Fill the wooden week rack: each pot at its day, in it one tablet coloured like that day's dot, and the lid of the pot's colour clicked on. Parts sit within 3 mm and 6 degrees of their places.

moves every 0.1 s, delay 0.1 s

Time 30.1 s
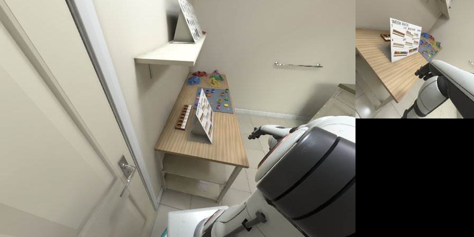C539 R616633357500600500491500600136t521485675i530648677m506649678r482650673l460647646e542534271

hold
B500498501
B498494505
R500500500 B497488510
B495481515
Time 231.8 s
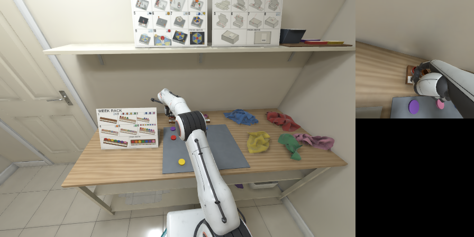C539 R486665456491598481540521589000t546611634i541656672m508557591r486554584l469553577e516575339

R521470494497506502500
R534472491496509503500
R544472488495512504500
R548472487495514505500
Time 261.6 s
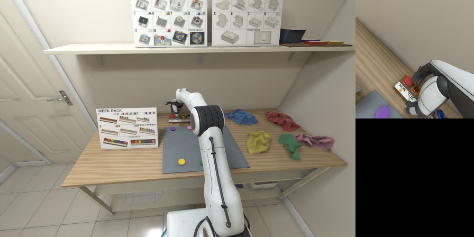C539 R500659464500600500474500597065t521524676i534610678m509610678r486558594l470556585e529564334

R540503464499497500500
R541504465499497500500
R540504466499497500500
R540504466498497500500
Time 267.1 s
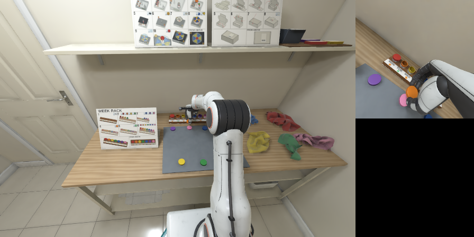C539 R526661451500600499491501600037t521535677i534592678m509593678r486560579l469559572e538553323

R472491533501508500500
R469490536501508500500
R469490536501508500500
R472491532501507499500
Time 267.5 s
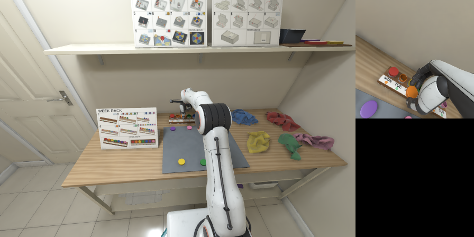C539 R514658466500600499503501600037t521535677i534592678m509593678r486560579l469559572e532562333

R477495527501505500500
R483500520501503500500
R490509513
R494516507
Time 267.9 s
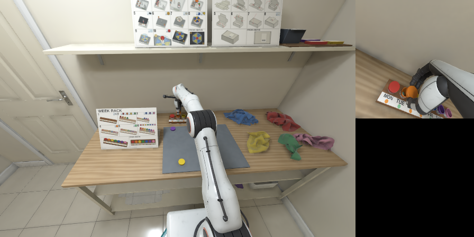C539 R504657477500600499510501600037t521535677i534592678m509593678r486560579l469559572e526575342

R499516502
R500510500
R501504499
hold
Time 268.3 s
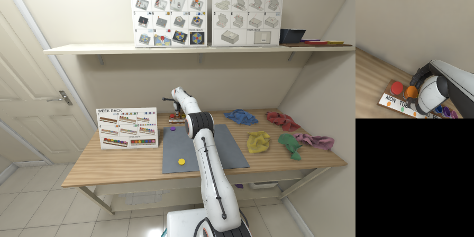C539 R503663478500600500510500600037t521535677i534592678m509593678r486560579l469559572e525579344

hold
hold
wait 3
R502501501t501508499i499497500
R502504502
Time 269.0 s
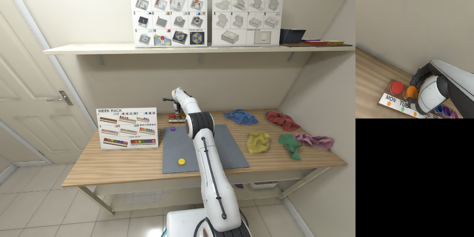C539 R503664478500600500510500600037t521535677i534592678m509593678r486560579l469559572e525579344

R502505501
R501504500
hold
hold
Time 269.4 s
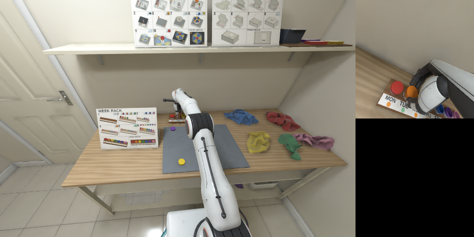C539 R504666479500600499510500600037t522535677i534593678m509594678r486560579l469559572e525581345

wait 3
R501500499
R500501499
R500502499
R500502499
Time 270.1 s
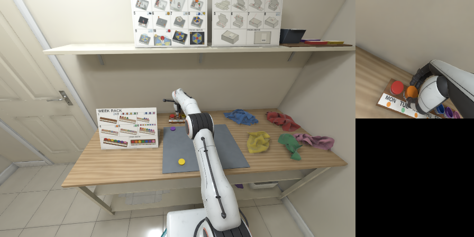C539 R504666479500600500510500600037t522535677i534593678m509594678r486560579l469559572e525581345

R501503499
R501504499
R501504499
R501503498
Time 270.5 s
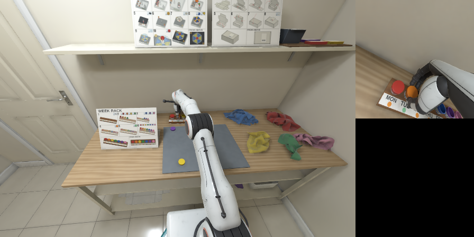C539 R504668479500600500510500600037t522535677i534593678m509594678r486560579l469559572e525582346

R501502498
hold
hold
Rt500504499i500498499m500498499
R500500499500499500500t500501500i500499500m500499500
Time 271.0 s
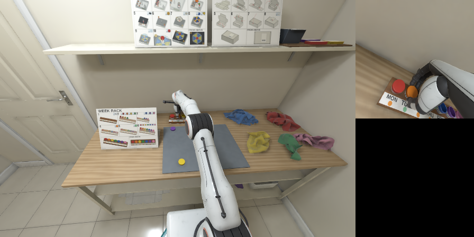C539 R504669479500600500510500600036t522535677i534593678m509594678r486560579l469559572e525582346

Rt500499500i500501500m500501500
R501499499500498500500t500498500i500502500m500502500
Rt500498500i500503500m500503500
R501499499501499500500t500497500i500503500m500503500
